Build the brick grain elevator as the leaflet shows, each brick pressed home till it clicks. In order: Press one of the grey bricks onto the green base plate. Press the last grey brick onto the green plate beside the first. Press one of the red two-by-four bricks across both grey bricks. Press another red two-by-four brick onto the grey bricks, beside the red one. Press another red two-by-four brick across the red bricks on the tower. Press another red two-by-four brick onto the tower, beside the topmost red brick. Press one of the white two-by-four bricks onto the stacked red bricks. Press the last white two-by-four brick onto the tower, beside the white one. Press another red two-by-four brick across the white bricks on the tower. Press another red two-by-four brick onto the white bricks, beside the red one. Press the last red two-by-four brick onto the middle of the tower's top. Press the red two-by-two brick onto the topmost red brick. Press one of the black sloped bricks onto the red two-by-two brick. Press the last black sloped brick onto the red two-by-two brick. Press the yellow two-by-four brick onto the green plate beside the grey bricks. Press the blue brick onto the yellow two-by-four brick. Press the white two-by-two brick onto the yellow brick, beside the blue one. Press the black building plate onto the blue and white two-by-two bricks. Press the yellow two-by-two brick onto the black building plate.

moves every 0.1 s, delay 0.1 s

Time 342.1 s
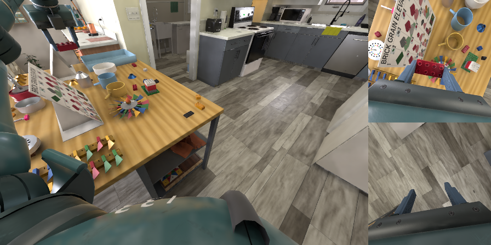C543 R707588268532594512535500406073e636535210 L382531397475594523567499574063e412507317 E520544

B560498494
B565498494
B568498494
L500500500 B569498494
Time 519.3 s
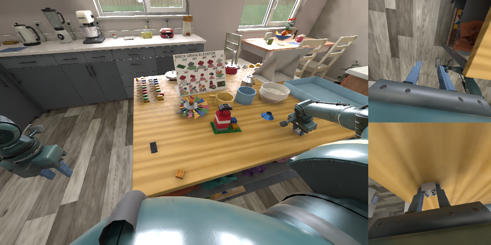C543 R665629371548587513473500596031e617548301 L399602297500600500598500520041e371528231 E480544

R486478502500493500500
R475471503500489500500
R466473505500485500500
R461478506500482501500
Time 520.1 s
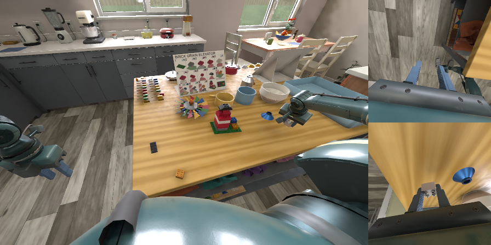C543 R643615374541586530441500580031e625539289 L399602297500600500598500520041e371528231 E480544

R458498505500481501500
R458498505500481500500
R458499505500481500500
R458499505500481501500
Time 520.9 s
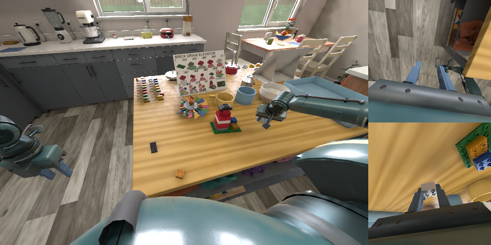C543 R607613379518586547407500536031e625539289 L399602297500600500598500520041e371528231 E480544

R458499504500481501500
R458500504500481500500
R459502503500482500500e494501513
R466503502500485500500e495499512
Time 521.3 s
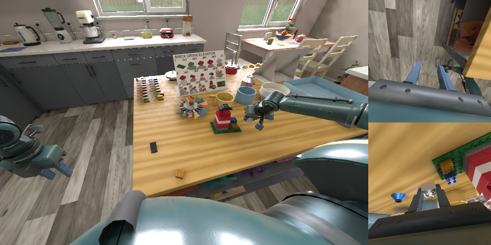C543 R589612380504586551400500508031e623540292 L399602297500600500598500520041e371528231 E480544

R475503502500489501500
R484504501500492501500
R490504500500495500500
R495503500
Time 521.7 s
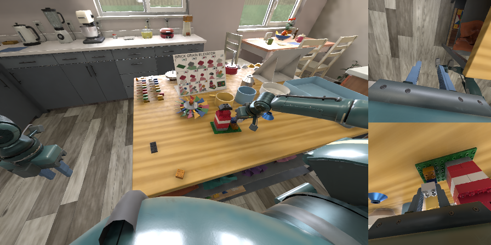C543 R578614381494586551400499490031e621540296 L399602297500600500598500520041e371528231 E480544

hold
hold
hold
hold
R501508500
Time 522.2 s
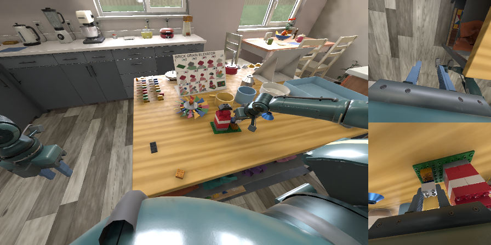C543 R577615381494586551401500489031e621541297 L399602297500600500598500520041e371528231 E480544

R500516500499500500500
R500518501
R499513501
R500508501
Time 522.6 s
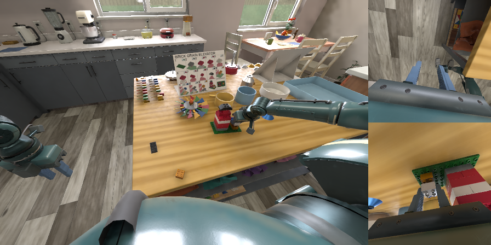C543 R576620381494586550401499489031e620542298 L399602297500600500598500520041e371528231 E480544

R500504500
R500502500
R501501500
R500501500
R499501500
hold
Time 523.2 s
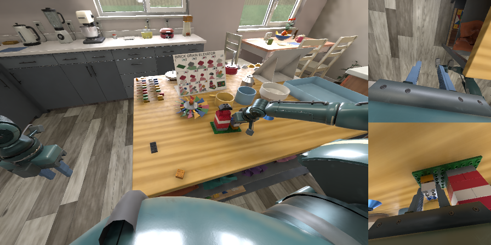C543 R577622382494586550401500489031e619543299 L399602297500600500598500520041e371528231 E480544

R500502500
R500507501
R499513502500500501500
R499516502
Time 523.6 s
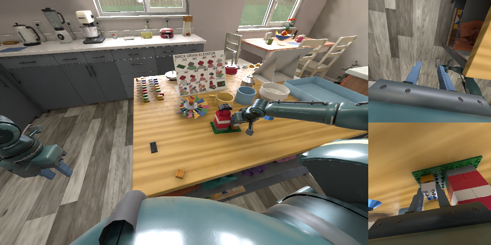C543 R577622382494586550401500489031e619543299 L399602298500600500598500520041e371528232 E480544

R500518502
R500518502496500500500
R501518501494500500500
R501518501494500500500
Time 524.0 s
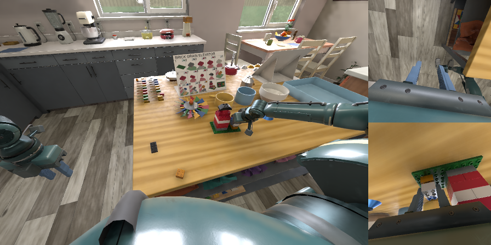C543 R577622383494586551401500489031e619543301 L399602298500600500598500520041e372528232 E480544

hold
R501517500498500500500
R500517500499500500500
hold
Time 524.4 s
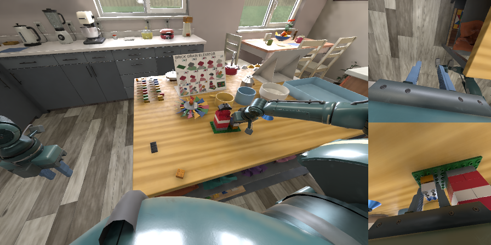C543 R577622383494587549401500489031e618543301 L399602298500600500598500520041e372528232 E480544

hold
R501510499499500500500
R501503498
R501500498500500501500
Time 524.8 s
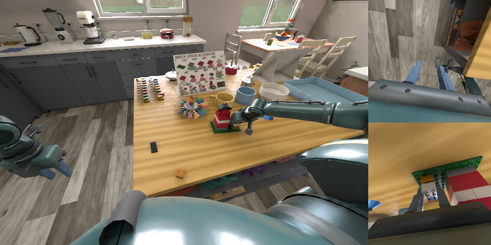C543 R577622383494586550401500489031e619543300 L399602298500600500598500520041e371528232 E480544

R502499498
hold
R500500500
R500501501
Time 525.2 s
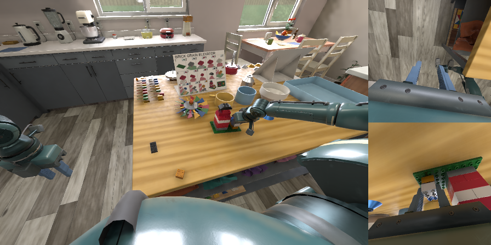C543 R577622382494586550401499489031e619543299 L399602297500600500598500520041e371528231 E480544

hold
hold
R499501500
hold
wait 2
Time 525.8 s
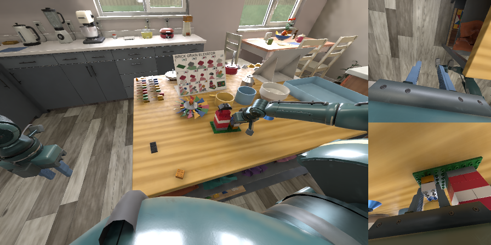C543 R577622382494586550401499489031e619543299 L399602297500600500598500520041e371528231 E480544

R500502500
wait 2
R500500501
R500499501
hold
R500500501
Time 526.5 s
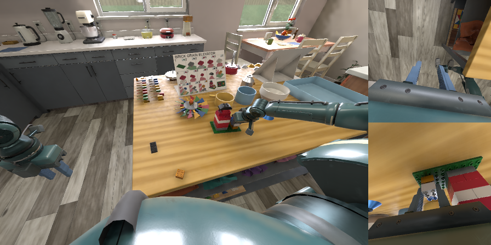C543 R577622382494586550401499489031e619543299 L399602297500600500598500520041e371528231 E480544

hold
R501501501
R500501500
hold
hold
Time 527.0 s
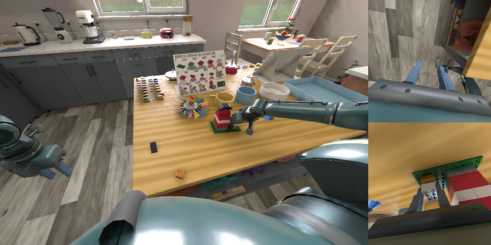C543 R577622382494586550401499489031e619543299 L399602297500600500598500520041e371528231 E480544

hold
R500501500
R500502500
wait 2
R500507501
R500511502
R500513502500500500500
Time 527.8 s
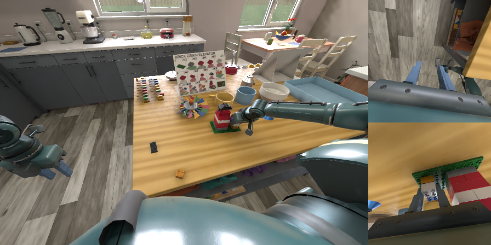C543 R577623383494586551401499489031e619543300 L399602298500600500598500520041e371528232 E480544

R500513502
R500514502498500499500
R500514502495500499500
hold
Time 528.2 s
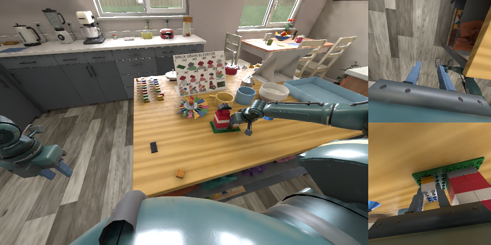C543 R577623384494586551401500489031e618544301 L399602298500600500598500520041e371528232 E480544

hold
hold
R501513500499500500500
hold
hold
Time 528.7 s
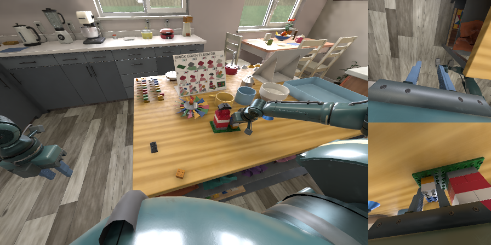C543 R577623384494586550401500489031e618544301 L399602298500600500598500520041e372528232 E480544

hold
R500507500499500500500
R500501500500500500510
R500500500
R500499501
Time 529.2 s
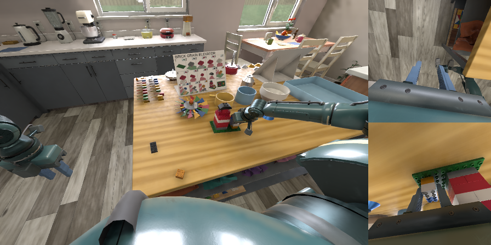C544 R576623383494586550401500489039e618543300 L399602297500600500598500520041e371528231 E480544

hold
R500497500
R500487500
R500474500
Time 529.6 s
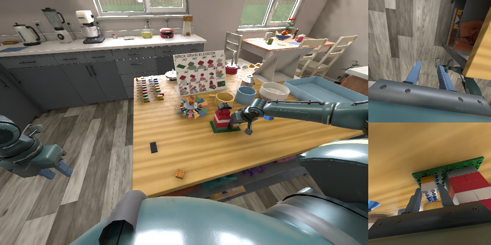C543 R576622383494587550401500489041e618543300 L399602297500600500598500520041e371528231 E480544

R500459501
R500449501
R500444501
R499443500
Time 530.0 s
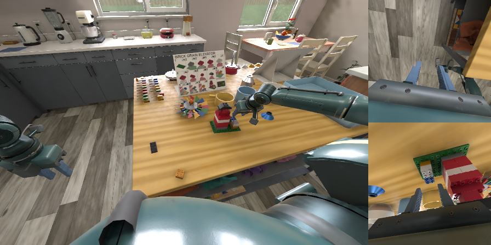C543 R576607383494586550401500489041e621540296 L399602297500600500598500520041e371528231 E480544

R496443499499501500500
R490446498498504501540
R476457493496508502540e491491514 Le500500499
R463470488493513503540e485491523
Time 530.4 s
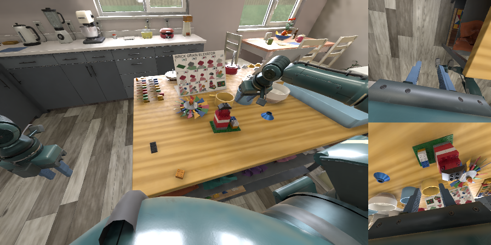C543 R575583383495587549400499491046e622537295 L399602297500600500598500520041e371528231 E480544

R455484485492516504533e479492529
R451495484491517504500e475493531
R450501484491517504500
R450502483491517504500
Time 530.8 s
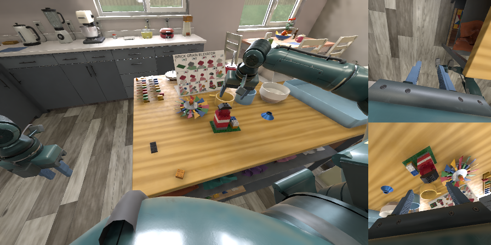C543 R554575376500592539401493516086e614533306 L399602297500600500598501520041e371528231 E480544

R450502483491517504500
R450501483491518504500
R450501483492518504500
R450501483492517504500e463494522
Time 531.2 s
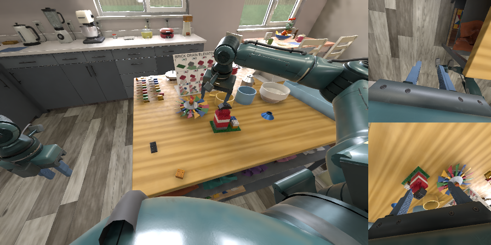C543 R536575370502596528408491538088e600532319 L399601297500600500598501520041e371528231 E480544

R450501483491517505500
R450500483491517505500
R449500483491517504500
R449500483492517504500
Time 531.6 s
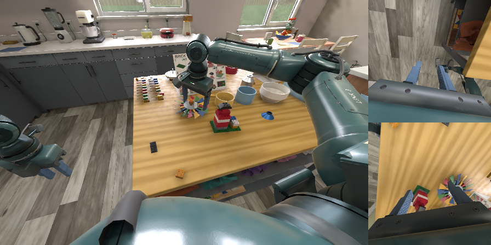C543 R512575362501599513423492563088e583530328 L399601297500600500598501520041e371528231 E480544

R449501483492517505500
R449504483492517505500e459501508
R450512484492517505500
R453523485493516505500
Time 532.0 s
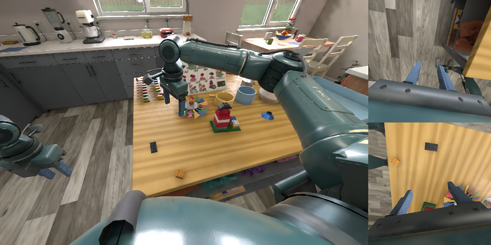C543 R490576355497600502441497581088e565531332 L399602297500600500598500520041e371528231 E480544

R461536487495513505500
R469544490497511504500
R475550492498509504500
R478552493498507504500e485525498
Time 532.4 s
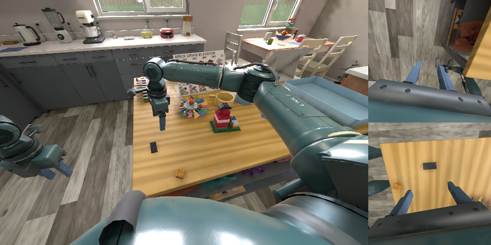C543 R474592350490599496458500591088e553539333 L399602297500600500598500520041e371528231 E480544

R480550494499506504500
R482545495499506503500
R486536496499505503500
R490526497500503502500
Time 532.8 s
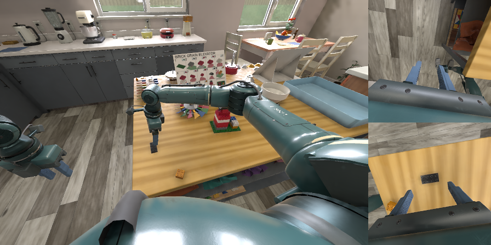C543 R466612348485599494466500594088e547550332 L399602297500600500598500520041e371528231 E480544

R494516498500502501500
R496510498
R498505500500501501500
hold
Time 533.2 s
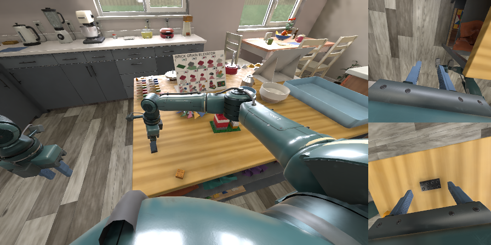C543 R464619347484598494469500595088e544554331 L399602297500600500598500520041e371528231 E480544

hold
hold
hold
R500508500500501500500
R500517500
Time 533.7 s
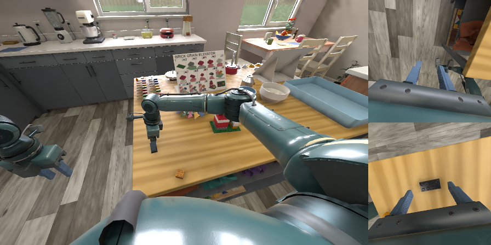C543 R464619347483598495469500595088e545555331 L399602297500600500598500520041e371528231 E480544

R501523500500501499500
R500522501
R500517500
R500512500e498502499
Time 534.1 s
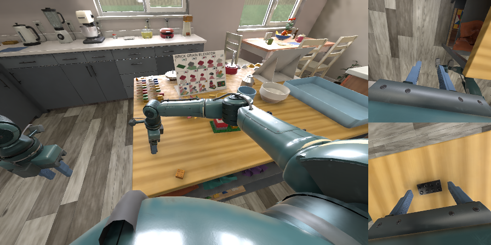C543 R464627347484599495471500596088e543559329 L399602297500600500598500520041e371528231 E480544

R500506500
hold
hold
R500500500500500500460
R500500500500500500460
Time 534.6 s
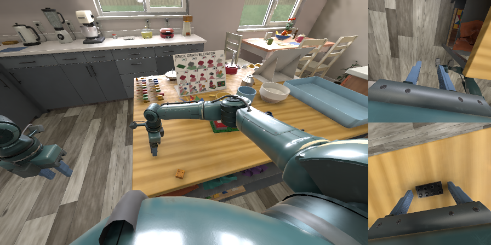C543 R464630347484599495471500596088e543559329 L399602297500600500598500520041e371528231 E480544

R500500500500500500460
hold
hold
R500500500500500500460
R500500500500500500460
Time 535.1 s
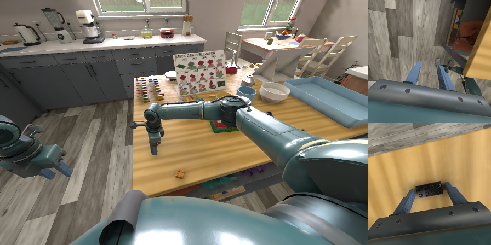C543 R464630347484599495471500596072e543559329 L399602297500600500598500520041e371528231 E480544

R500500500500500500460
R500500500500500500490
R500500500500500500490
R500500500500500500490
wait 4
R504488502
R508475503
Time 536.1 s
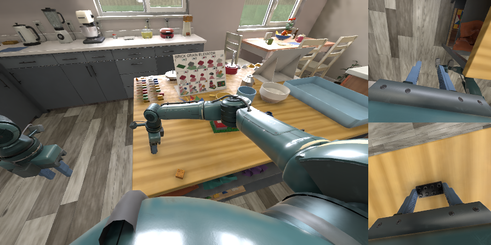C543 R464630347484599495471500596063e543559329 L399602297500600500598500520041e371528231 E480544

R513461505500501501500
R516453505499501500500
R518447506499501500500
R517445506e520472505
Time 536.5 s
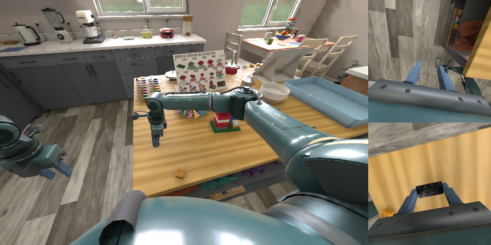C543 R469616349483598495472500596063e550553332 L399602297500600500598500520041e371528231 E480544

R518446507500501500500e518471504
R520447508e518473502
R526452509500501499500e522478500
R534458512500502499500e527481499
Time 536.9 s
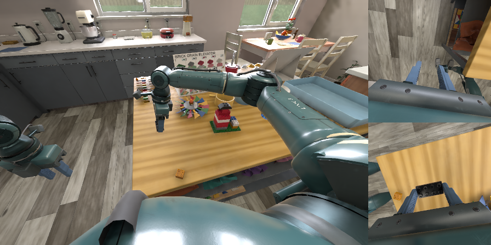C543 R477593351483598495473500596063e558541333 L399602297500600500598500520041e371528231 E480544

R543472515499502500500e536488495
R550483517499502500500
R554494518500502500500
R554499519500503500500
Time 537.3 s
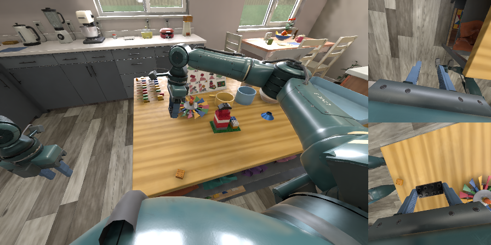C543 R494580357483598496475500597063e572536331 L399602297500600500598500520041e371528231 E480544

R555501519500503499500
R555500519500503499500
R555500519500502500500e533498485
R555501519500502500500e530498484
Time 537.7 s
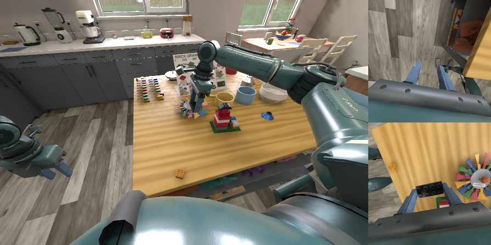C543 R517579365483598496479500598063e588537326 L399602297500600500598500520041e371528231 E480544

R555500519500503500500e525500484
R554501518500503500500e521501485
R555500519500503500500e519500485
R555500519500503499500e515498488
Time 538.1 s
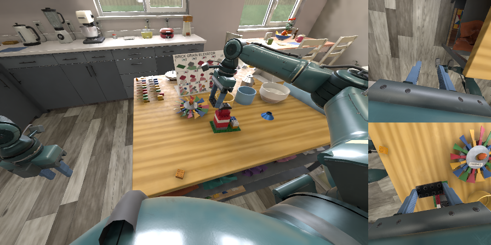C543 R540579373482598497483500599063e600537319 L399602297500600500598500520041e371528231 E480544

R555500519500503499500
R553503519
R549515517501502500500
R542528514501502500500
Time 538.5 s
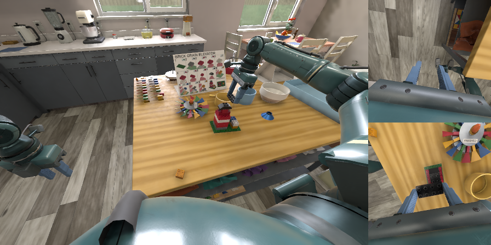C543 R563580381482598497486500599063e605536315 L399602297500600500598500520041e371528231 E480544

R528542509
R514551505500501499500
R504553501e498513501
R500549500
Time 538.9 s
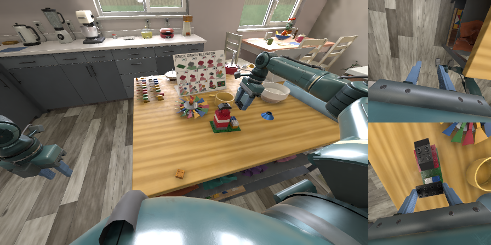C543 R576596385482598498489500599063e606541314 L399602297500600500598500520041e371528231 E480544

R499538500
R500528499
R500517500
R500510500
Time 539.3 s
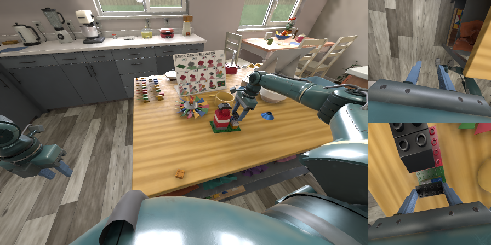C543 R576612385482598498489500599063e605546314 L399602297500600500598500520041e371528231 E480544

R500504500
hold
hold
R500500500
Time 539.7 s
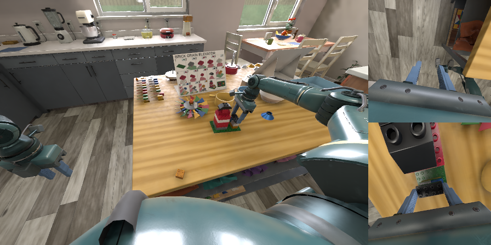C543 R576615385482598498489500599063e604547315 L399602297500600500598500520041e371528231 E480544

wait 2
R499503503
R498505505501500500500
R498506504
R500505502
R500503501
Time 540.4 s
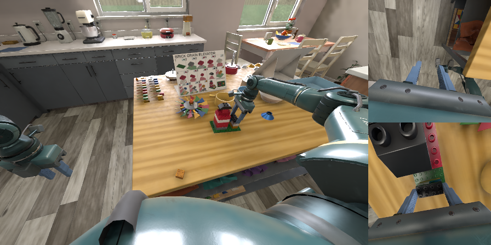C543 R576617386482598499489499599063e603548315 L399602297500600500598500520041e371528231 E480544

R499502501
R500501500
hold
R500501500
